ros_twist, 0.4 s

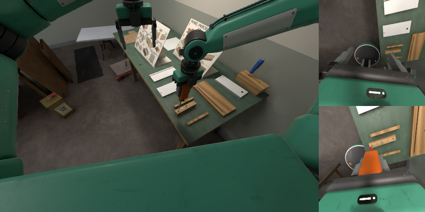R 443 -176 205, 0 0 -100, 24 -97 0, 42. L 589 -1 363, 0 0 -100, 0 -100 0, 110. Base. Head -9 55. Camera 126 -12 581, 56 -9 -83, -15 -99 0

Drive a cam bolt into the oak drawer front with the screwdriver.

right_twist: {linear: {x: 0.006, y: 0.003, z: 0.000}, angular: {x: 0.00, y: 0.00, z: 0.00}}
right_gripper: {position: 0.032}
left_twist: {linear: {x: 0.000, y: 0.000, z: 0.000}, angular: {x: 0.00, y: 0.00, z: 0.00}}
left_gripper: {position: 0.110}
cmd_vel: {linear: {x: 0.000, y: 0.000}, angular: {z: 0.000}}
head: {pan: 0.00, tilt: 0.00}
